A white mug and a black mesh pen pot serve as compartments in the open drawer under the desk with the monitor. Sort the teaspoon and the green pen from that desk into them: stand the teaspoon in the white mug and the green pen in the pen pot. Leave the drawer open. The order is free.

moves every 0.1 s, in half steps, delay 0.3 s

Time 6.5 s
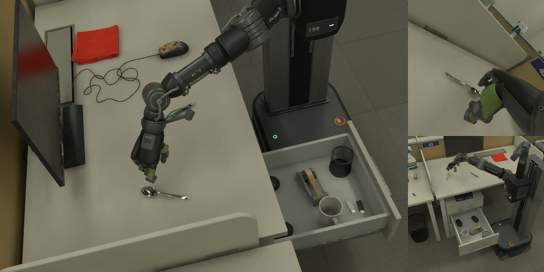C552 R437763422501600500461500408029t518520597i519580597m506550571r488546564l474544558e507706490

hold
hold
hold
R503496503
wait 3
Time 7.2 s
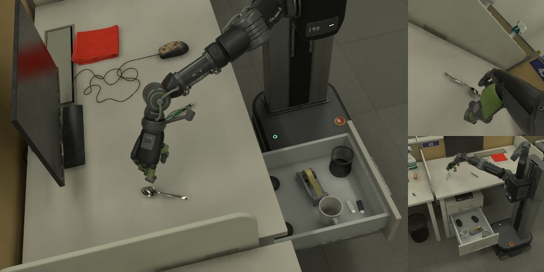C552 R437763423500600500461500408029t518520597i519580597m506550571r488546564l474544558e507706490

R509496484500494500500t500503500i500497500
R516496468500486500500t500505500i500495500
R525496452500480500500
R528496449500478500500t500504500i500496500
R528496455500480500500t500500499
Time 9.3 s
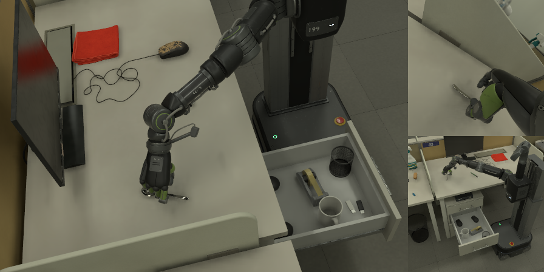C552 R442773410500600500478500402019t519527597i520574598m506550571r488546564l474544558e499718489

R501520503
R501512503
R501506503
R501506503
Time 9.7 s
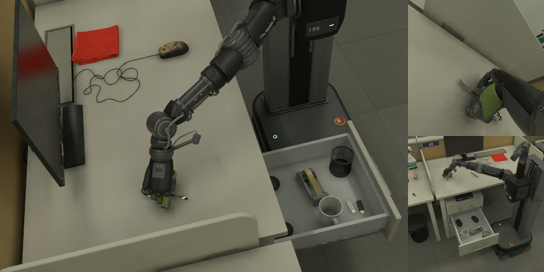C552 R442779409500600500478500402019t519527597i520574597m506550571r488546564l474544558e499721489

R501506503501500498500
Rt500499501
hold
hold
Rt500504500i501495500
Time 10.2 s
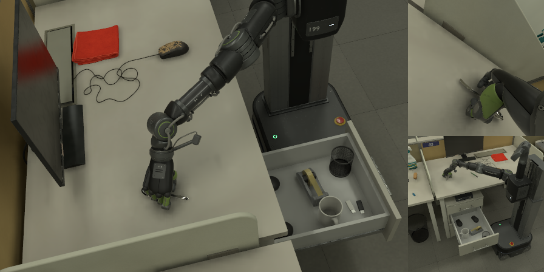C552 R442779410500600500478500402019t519527597i520575597m506550571r488546564l474544558e498721489

R501504503
hold
R502502501t500503501i500496500
R502500501i500496500
Rt500502501i501496500
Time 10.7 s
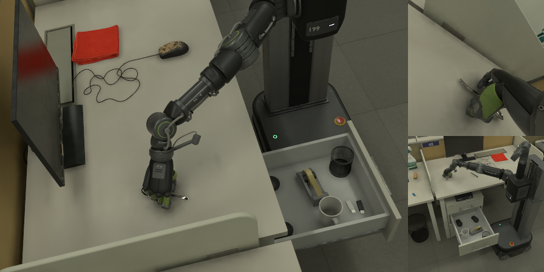C552 R442779410501600500478500402016t519529597i520571597m506550571r488546564l474544558e498722489

Rt500503501i501495500
Rt500503500i501495499
Rt499503500i500495499
Rt499503500i500495499
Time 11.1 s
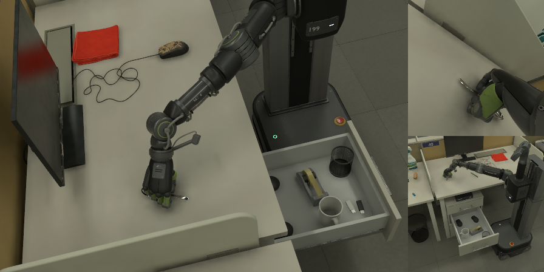C552 R442779410501600500478500402011t519531597i521567597m506550571r488546564l474544558e498721489

Rt500503501i501496499
Rt500503501i501496499
Ri500497499
Rt500503500
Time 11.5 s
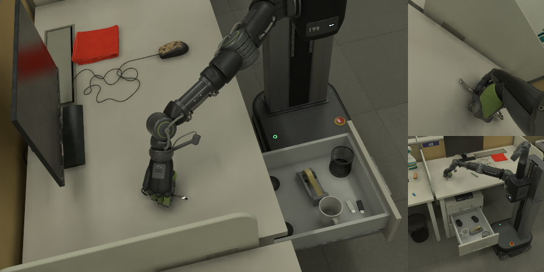C552 R442779410501600500478500402004t518535597i522561596m506550571r488546564l474544558e498721489

Rt500500499
Rt501502498i501497498m500500498r500500498l500500498
R502500501m500500497l501500498
Rt501503499r500500498l501500498
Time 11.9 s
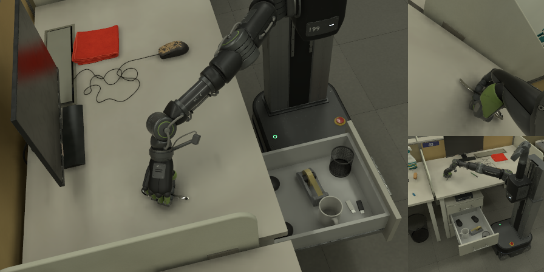C552 R442779410500600500478500402000t518537597i522558596m506550571r488546564l474544558e498721489

Rm500500497r500500498l501500498
Rt500503499r500500498l500500498
Rm500500497r500500498l500500498
R501496503
R501490503m500500498r500500498l500500498
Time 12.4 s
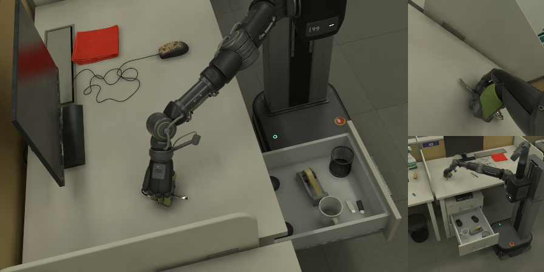C552 R442779410500600500478500402000t519538596i523557595m506550567r488546561l475544556e498721489

R501482503
R501474503
R504468502t501503499m500500499r500501498l500501499
R512460503497500497500
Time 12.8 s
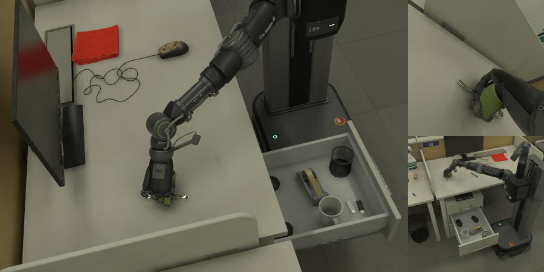C552 R442778410500600500478500402000t518538596i523557595m506550564r488546559l475544554e498721489

R525454502493500491500
R547446502491500485500
R567444500491500481500
R588446498492498479500
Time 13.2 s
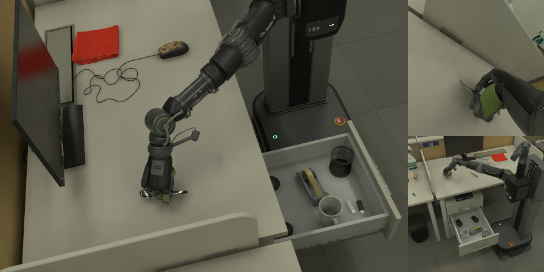C552 R443773410501600500478500402000t518538596i523557595m506550563r488547557l475545552e499718489

R601450497490498478500
R610456497490498478500
R614460498492498479500
R616466499494496478500
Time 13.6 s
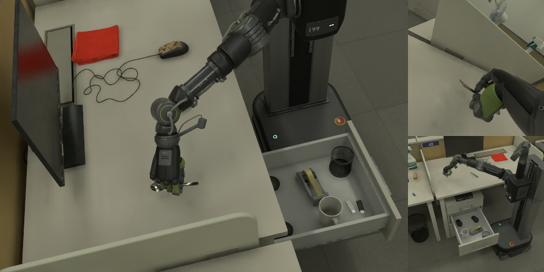C552 R454764409512599494478496402000t518538596i523557595m506550563r488547557l475545552e507708489

R616470499494496478500
R615474501493496480500
R616478504493498480500e554462527
R619480507493498480500
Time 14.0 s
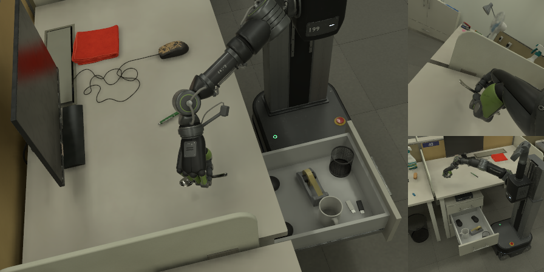C552 R475756408526596488479493402000t518538596i523557595m506550563r488547557l475545552e520698491

R619484507493498480500
R619488507493498480500
R618492509495498481500
R615496510495498481500e537478531
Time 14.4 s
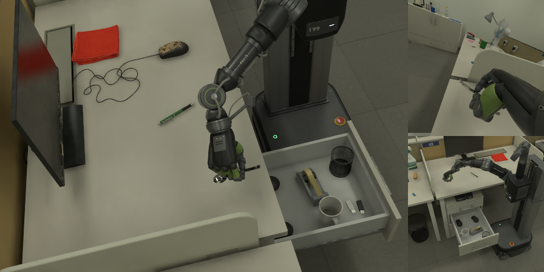C552 R497752409538591484479492403000t518538596i523557595m506550563r488547557l475545552e531691496

R616504512496498479500e513470536
R616516514496498479500e495468533
R610530516497498477500e482476523
R601552517499500478500e487494501
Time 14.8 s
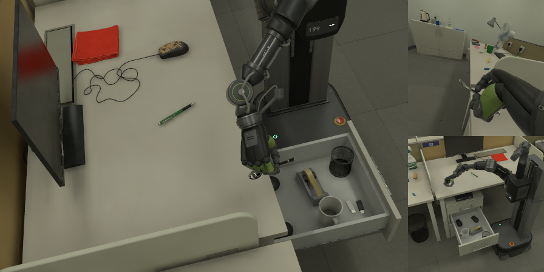C552 R519751410549585481479491403000t518538596i523557595m506550563r488547557l475545552e541687502

R588574518499502476500e496514483
R573594518502502479500e508532466
R561602519502504479500e513546460
R550606521502504481500e514554456
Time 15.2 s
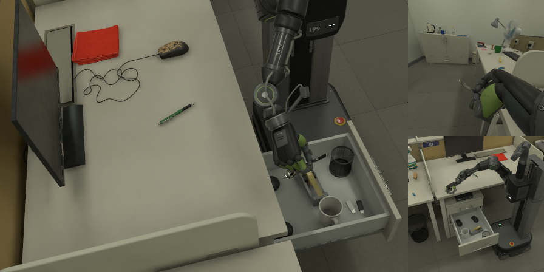C552 R540756412561576479478491403000t519538596i523557595m506550563r488547557l475545552e539683506

R544608523502506481500e514562456
R541608526503506484500e514568456
R540610528503508484500e513572460
R537610531502508486500e511576463
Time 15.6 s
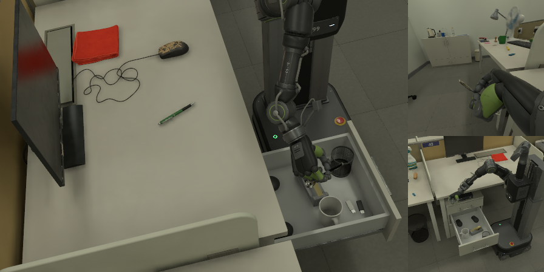C552 R553777416572567479475496403000t519538596i523557595m506550563r488547557l475545552e542693497

R536610533500510485500e510588465
R533608536500510485500e510590472
R534608538502512486500e509594478
R533610540502512486500e509600484
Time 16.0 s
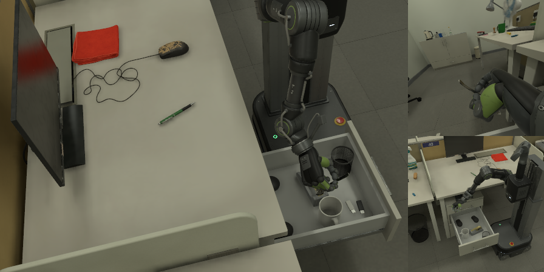C552 R560795420577560477471500404000t519539596i523557595m506550563r488547557l475545552e543704491

R533604540501512487500
R529596540500512489500
R525586539500512489500
R520566530499510491500
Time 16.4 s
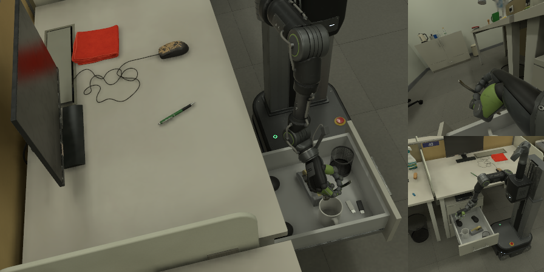C552 R566816427580552472465504407000t519539596i523557595m506550563r488547557l475545552e545721487

R514550523499508493500
R510528513
R503512508t501503499i500497499
hold
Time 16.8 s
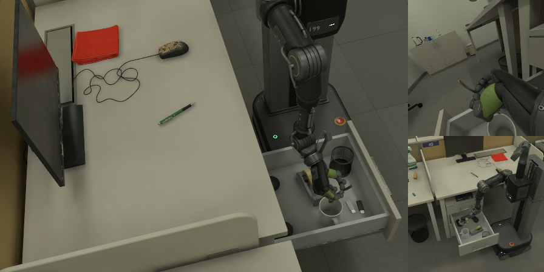C552 R571833433582546466458507409000t519539596i523557595m506550563r488547557l475545552e545738487

hold
hold
R506512501503500503500
R511526500503500508500
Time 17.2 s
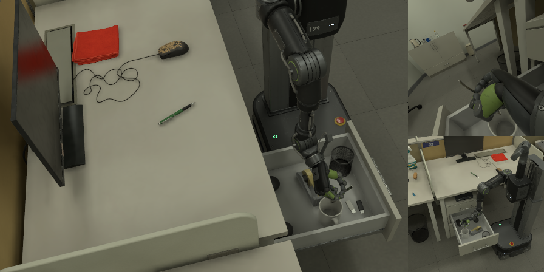C552 R572836435582545464457508410000t519539596i522557595m506550563r488547557l475545552e545742488

R514542502502500510500
R514550504502500510500
R512556503503500508500
R509556504502500505500
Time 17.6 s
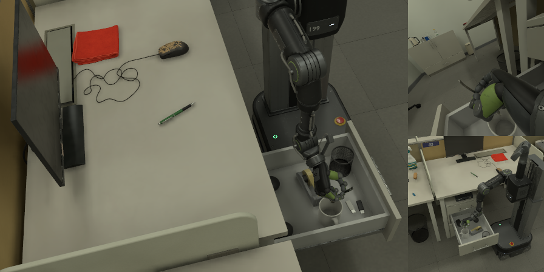C552 R573839435581547465456508410000t519539596i522556595m506550563r488547557l475545552e545743488

R507552505
R505544504
R503532503
R503522503
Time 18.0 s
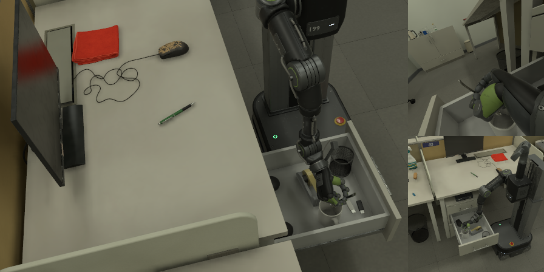C552 R575849435579551466457507410000t519539596i522556595m506550563r488547557l475545552e545753491

R501512503
R502504501
hold
hold
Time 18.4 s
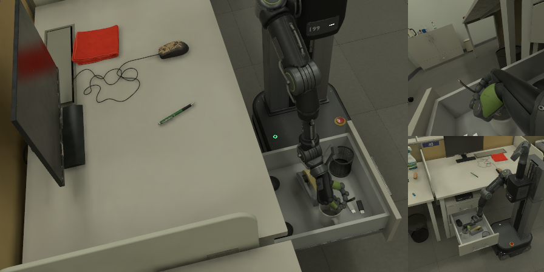C552 R576856436579552466456507410000t519539596i522556595m506550563r488547557l475545552e544760495

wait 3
R501500498
hold
R500500500
hold
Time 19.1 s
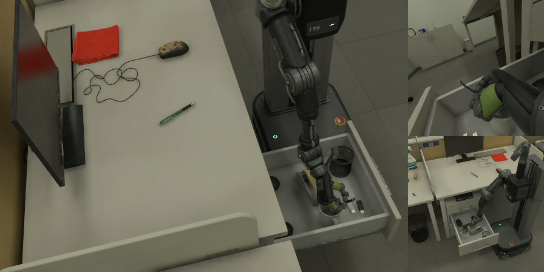C552 R576857436578552466456507410000t519539596i522556595m506550563r488547557l475545552e543761496

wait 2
Rt500501500i500499500
Rt500499500i500501500
Rt500498500
Rt500498500i500502500
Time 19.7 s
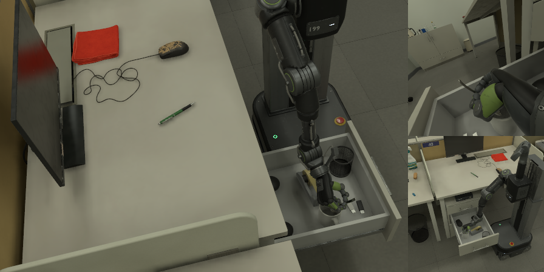C552 R576857436578552466456507410000t519539596i522557595m506550563r488547557l475545552e543762496

Rt500497500i499503501
Rt500494500i499507501m500500501r500500501l500500501
Rt500492501i498511501m500500504r500500503
Ri499509501m500500505l500499504
